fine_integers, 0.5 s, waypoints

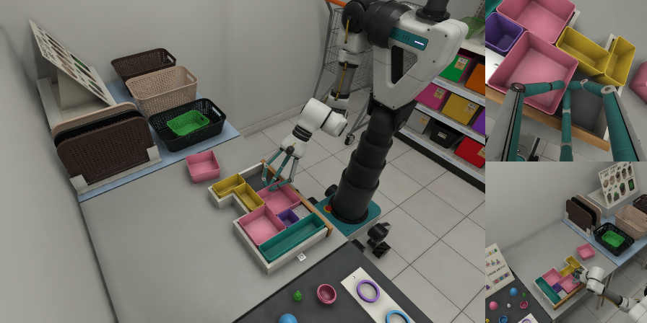R 507 -39 51, 56 3 -83, 2 -100 -2, 3, tips 0 -9 198, 5 5 199, -6 5 199. Base. Camera 938 467 829, -38 -60 -70, -84 54 0
50698,-3891,5124,-29798,-199,-9069,281,0,-916,19841,472,466,19939,-614,451,19857,0,0,0

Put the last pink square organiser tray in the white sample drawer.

50861,-4098,8942,-29870,-217,-9004,2265,0,-1833,19965,1539,909,19964,-1496,921,19933,5,2,1
